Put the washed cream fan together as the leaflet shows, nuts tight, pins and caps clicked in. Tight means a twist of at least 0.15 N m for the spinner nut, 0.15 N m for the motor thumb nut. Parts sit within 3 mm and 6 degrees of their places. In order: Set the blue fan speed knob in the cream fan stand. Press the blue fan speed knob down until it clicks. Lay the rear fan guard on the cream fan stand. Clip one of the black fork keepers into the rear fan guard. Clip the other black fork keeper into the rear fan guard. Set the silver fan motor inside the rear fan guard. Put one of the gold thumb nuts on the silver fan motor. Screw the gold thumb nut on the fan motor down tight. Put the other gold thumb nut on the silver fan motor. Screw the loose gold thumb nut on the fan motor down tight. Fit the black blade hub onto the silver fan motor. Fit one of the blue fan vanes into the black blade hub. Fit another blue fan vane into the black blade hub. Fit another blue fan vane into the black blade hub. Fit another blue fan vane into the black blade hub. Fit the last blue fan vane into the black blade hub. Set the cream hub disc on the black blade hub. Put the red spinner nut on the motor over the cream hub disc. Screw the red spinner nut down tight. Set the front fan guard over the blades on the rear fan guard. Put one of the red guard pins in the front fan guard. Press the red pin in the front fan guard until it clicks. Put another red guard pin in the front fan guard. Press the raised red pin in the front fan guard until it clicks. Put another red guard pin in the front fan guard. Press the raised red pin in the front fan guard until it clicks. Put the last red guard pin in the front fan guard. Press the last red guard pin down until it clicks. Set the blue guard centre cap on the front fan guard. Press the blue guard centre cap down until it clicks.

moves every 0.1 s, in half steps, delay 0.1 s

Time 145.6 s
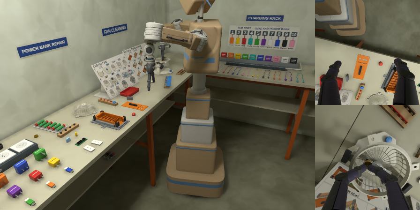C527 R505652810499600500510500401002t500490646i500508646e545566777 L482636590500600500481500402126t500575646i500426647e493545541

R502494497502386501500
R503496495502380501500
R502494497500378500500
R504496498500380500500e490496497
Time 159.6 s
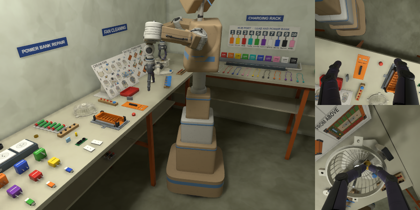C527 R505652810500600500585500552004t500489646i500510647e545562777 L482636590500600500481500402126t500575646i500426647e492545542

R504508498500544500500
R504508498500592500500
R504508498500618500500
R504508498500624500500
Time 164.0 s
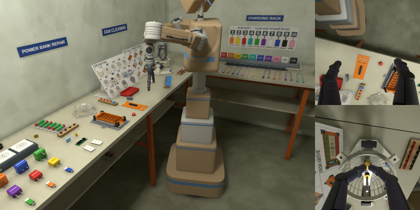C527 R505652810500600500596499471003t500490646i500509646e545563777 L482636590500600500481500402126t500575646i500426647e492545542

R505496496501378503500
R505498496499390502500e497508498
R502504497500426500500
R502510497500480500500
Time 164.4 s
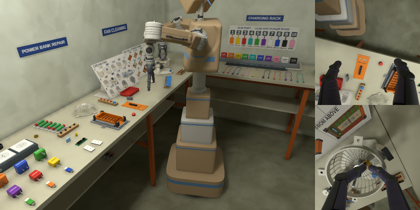C527 R505652810500600500585500553003t500490646i500510646e546562777 L482636590500600500481500402126t500575646i500426647e492545542

R502506497500544500500
R504506498500592500500t500499501
R504506498500616500500
R504506498500622500500i500500501
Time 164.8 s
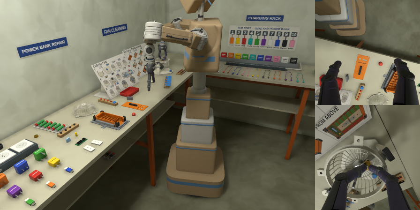C527 R505653809500600500593500536003t500490645i500510646e545564777 L482636590500600500481500402126t500575646i500426647e492544542

R504506498500622500500
R504506498498624499500t500498501e491512492
R504506498498626499500
R504506498500626500500i500500501e490508497
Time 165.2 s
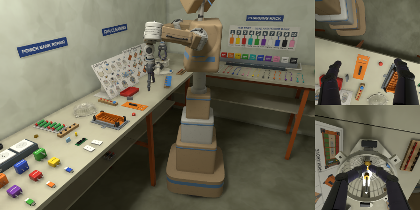C527 R505653809499600500593501463003t500491645i500510646e545567777 L482636590500600500481500402126t500575646i500426647e492545542

R504506498501624498500t500497501e493504496
R503506499500614500500t500497502
R503498499500574500500
R503492499500524500500i500501502e498492499
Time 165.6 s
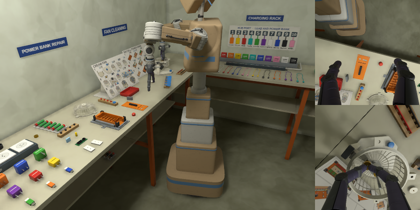C527 R505653809500600500523500403003t500490645i500510646e544567777 L482636589500600500481500402126t500575646i500426647e492545542

R503492499500460500500i500501501
R504492498500410500500t500501499
R505494496500384500500i500499499
R504496493500382500500
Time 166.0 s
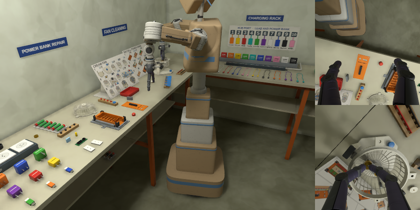C527 R505652810500600500541500409006t500488647i500511648e545565777 L482636590500600500481500402126t500575646i500426647e492545542

R503496495500380500500
R504496498500378500500
R502496497499380502500e494500499
R502496497499378502500
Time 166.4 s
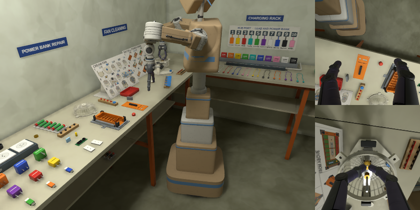C527 R505652809500600500592500461004t500489646i500509647e545562777 L482636590500600500481500402126t500575646i500426647e492545542

R504496498500378500500e492504498
R502494497502388501500
R502496497502430501500e496506500
R504496498500474500500
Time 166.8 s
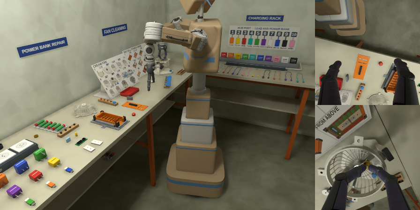C527 R505652810500600500585500553004t500489646i500509647e545562777 L482636590500600500481500402126t500575646i500426647e493545541

R505498496
R502496497500500500500
R502496497
R505504496
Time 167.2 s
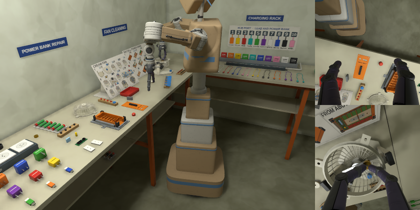C527 R505652810500600500578500563004t500489646i500509647e545563777 L482636590500600500481500402126t500575646i500426647e492545542

R505510496502508501500
R504506498502548501500
R504506498500592500500
R504506498498618499500
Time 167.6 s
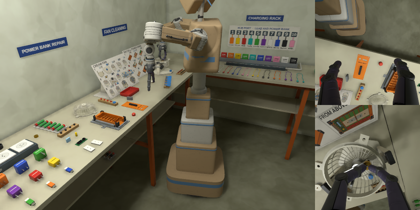C527 R505653809500600501585500553004t500489646i500510646e546564777 L482636590500600500481500402126t500575646i500426647e492545542

R504506498500620500500i500501500
R504506498500624500500
R504506498500624500500
R504506498498624499500i500500501e488506493
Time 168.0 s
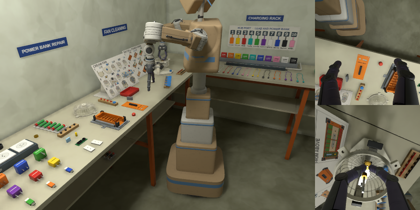C527 R505653809499600500596501472004t500490646i500510646e545567777 L482636590500600500481500402126t500575646i500426647e492545542

R505506499498622499500
R505506499500622500500
R504504498500614500500t500499501e497506498
R505498499500576500500
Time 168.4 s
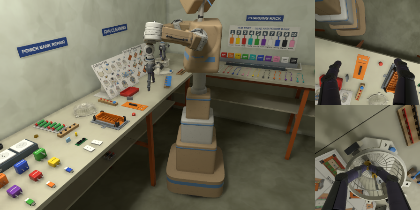C527 R505653809499600500541500409004t500490646i500510646e545568777 L482636589500600500481500402126t500575646i500426647e492545542

R504492498500522500500t500499501
R504492498500458500500i500500501
R504492498500408500500i500499500
R502494497500384500500
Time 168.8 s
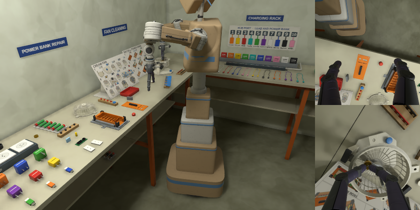C527 R505653810500600500521500402005t500489647i500511647e546566777 L482636590500600500481500402126t500575646i500426647e492545542

R503494495502382501500
R503496495502380501500
R505496496502378501500t500501499
R502496497500378500500
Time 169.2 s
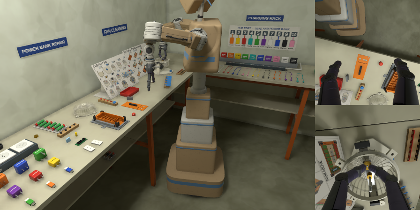C527 R505652810499600500587500450004t500489647i500510647e546564778 L482636590500600500481500402126t500575646i500426647e492545542

R502496497500378500500e490498494
R502496497502380501500
R504498498502386501500e498504496
R504502498500426500500
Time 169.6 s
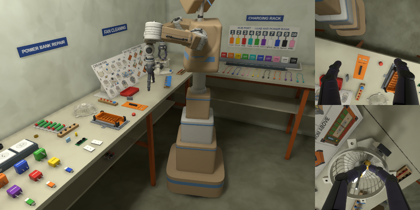C527 R505652810500600500594500534003t500490646i500510647e546562777 L482636590500600500481500402126t500575646i500426647e492545542

R504510498500480500500
R502508497500542500500
R500506496500592500500i500501500
R502506497500618500500t500499501
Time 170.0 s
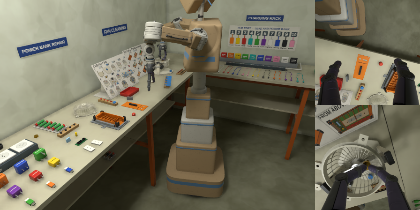C527 R506653810500600500585500553003t500490645i500509646e545564777 L482636590500600500481500402126t500575646i500426647e492545542

R502506497500622500500
R502506497500626500500i500500501
R503506499500624500500
R503506499499622502500t500497501i500499501e496508500
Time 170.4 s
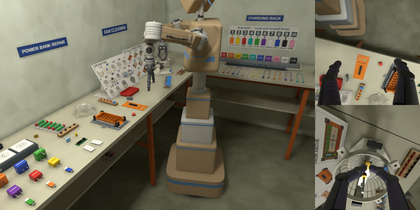C527 R505653809500600500596500471003t500491645i500511646e545567777 L482636590500600500481500402126t500575646i500426647e492545542

R503506499500624500500t500496502
R503506499500622500500e498504496
R503504499500614500500i500499501
R503498499500574500500t500496502
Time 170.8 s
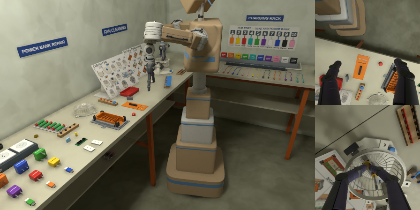C527 R505653809500600500550500413003t500491645i500511646e544567777 L482636589500600500481500402126t500575646i500426647e492545542

R503492502500522500500
R503492499500460500500t500496501
R504492498500410500500t500500499
R505494496502386501500t500502499e502482504
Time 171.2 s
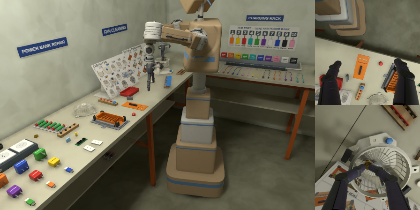C527 R505653810500600500522500403006t500487647i500510647e544567777 L482636590500600500481500402126t500575646i500426647e492545542

R503494495501380503500
R503496495500382500500
R504496498500380500500
R502496497500378500500
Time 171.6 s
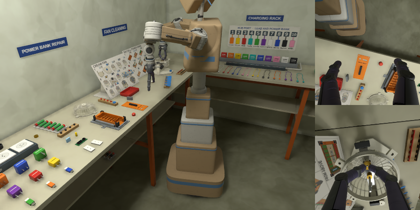C527 R505652810500600500581500442004t500489646i500510647e546563777 L482636590500600500481500402126t500575646i500426647e492544542

R502496497502380501500e498500499
R502496497502380501500
R504498498500386500500e492506498
R502502497500426500500
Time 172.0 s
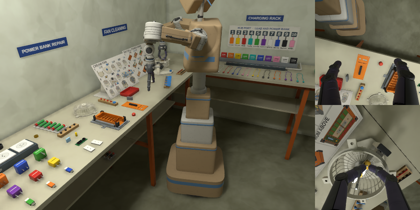C527 R505652810500600500597500524004t500489646i500510647e546562778 L482636590500600500481500402126t500575646i500426647e492545542

R503510495500480500500
R502506497500542500500
R504506498500592500500
R504506498500618500500
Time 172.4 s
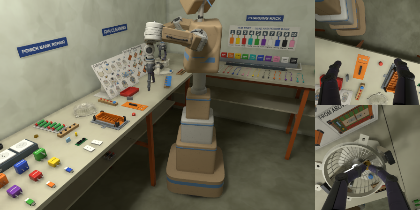C527 R505653810500600500585500553004t500489646i500510647e545563777 L482636590500600500481500402126t500575646i500426647e492545542

R504506498500624500500i500500499
R503506499500624500500
R503506499500624500500
R505506499500626500500e490514497
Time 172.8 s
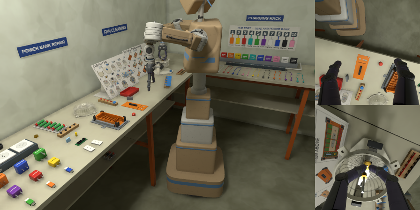C527 R505653809500600500599500483004t500490646i500510646e545566777 L482636590500600500481500402126t500575646i500426647e492545542

R505506499500624500500i500499501e496502495
R505506499500626500500
R506504497498614499500
R505498499498576499500t500497501e493500496
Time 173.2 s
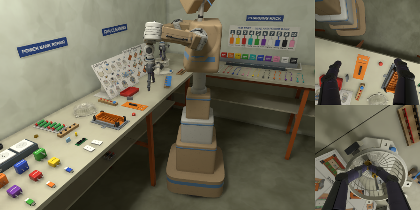C527 R505653809499600501541501409002t500491645i500510646e545567777 L482636590500600500481500402126t500575646i500426647e492545542

R505492499500528500500t500491501i500507501
R505490499500476500500t500482501i500516501
R505492496500440500500t500487500i500515500
R503496495500422500500t500494500i500509500
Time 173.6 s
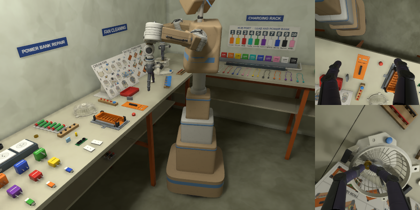C527 R505653810500600500518500402015t500482647i500514647e546566777 L482636590500600500481500402126t500575646i500426647e493545541

R503496495500418500500
R502496497502418501500
R502496497502418501500i500499500
R504496498500420500500
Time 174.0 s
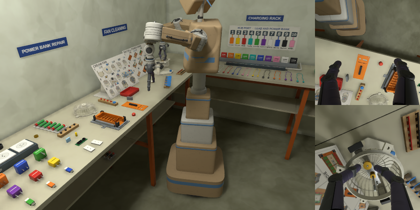C527 R505653810500600500568500427031t500476647i500523647e546564777 L482636590500600500481500402126t500575646i500426647e493545541

R502496497500418500500
R502496497500418500500
R505496496500426500500e492500498
R504494498502452501500
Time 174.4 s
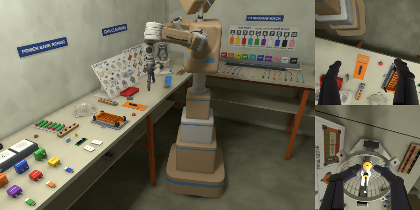C527 R505653810500600500595500470030t500476647i500523647e546562777 L482636590500600500481500402126t500575646i500426647e493545541

R504496498
hold
hold
hold
hold
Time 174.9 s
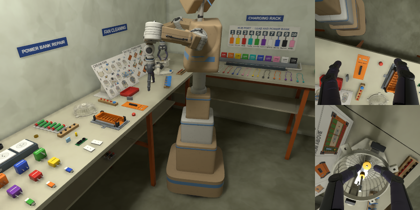C527 R505652810500600500600500498030t500476647i500522647e546562778 L482636590500600500481500402126t500575646i500426647e492545542

R502502497
R500510496e488522493
R499512497498498499500e484526491
R502512497t500506500i500494500e483518490
R502504497e487512490
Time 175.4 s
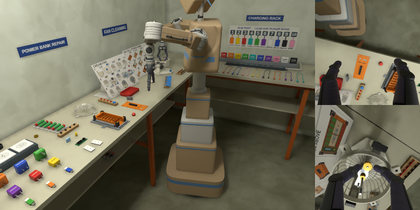C527 R505654810500600500600500498030t500476647i500522647e545565777 L482636590500600500481500402126t500575646i500426647e493545541

R502498497t500506500i500494500
Rt500504499i500498499
Rt500512495i500482493
Rt500522489i500468483
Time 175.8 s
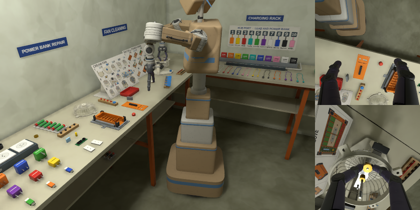C527 R505656810500600500600500499020t500482647i500519647e544566776 L482636590500600500481500402126t500575646i500426647e493545541

Rt500528485i500459475
Rt500527485
Rt500529484i500457472
hold
